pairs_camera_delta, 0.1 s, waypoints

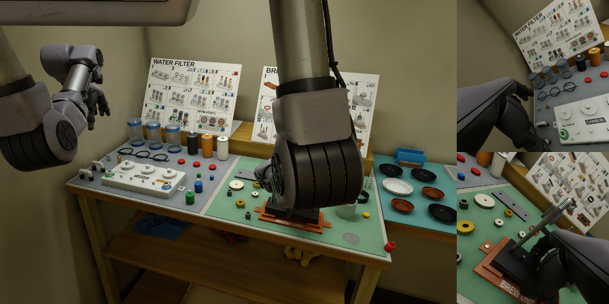R 180 157 841, 4 91 40, 33 -39 86, 50, tips 14 14 124, 23 79 125, 5 79 125, -12 43 55, -28 40 51. L -403 -102 900, -1 88 47, 3 47 -88, 96, tips 15 12 123, 26 -105 124, 5 -106 125, -16 -106 122, -40 -102 103. Base. Camera 569, 1 -88 -47

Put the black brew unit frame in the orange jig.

R: position x=+2 y=+4 z=+2 rotation rx=+0.0 ry=+0.3 rz=-0.8 grip=-15 thumb thumb_x=+3 thumb_y=+36 thumb_z=-9 index index_x=-1 index_y=-18 index_z=-3 middle middle_x=+0 middle_y=-18 middle_z=-5 ring ring_x=+0 ring_y=+0 ring_z=+0 little little_x=+0 little_y=-1 little_z=+0 | L: position x=+0 y=+0 z=+0 | base forward=+0 left=+0 turn_left=+0.0
